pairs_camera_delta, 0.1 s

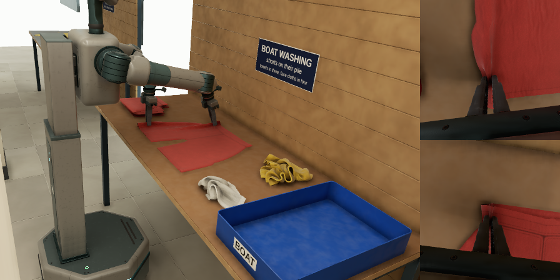R 26 -101 2224, 20 83 53, 49 38 -78, 5. L -350 -98 2130, -9 92 39, 49 38 -78, 10. Base. Camera 1611, 8 -91 -40

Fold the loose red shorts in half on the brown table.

R: position x=+3 y=-13 z=-9 rotation rx=-0.1 ry=+0.0 rz=+0.0 grip=-5 | L: position x=+10 y=-23 z=-24 rotation rx=-0.8 ry=-0.7 rz=+1.5 grip=-4 | base forward=+0 left=+0 turn_left=+0.0
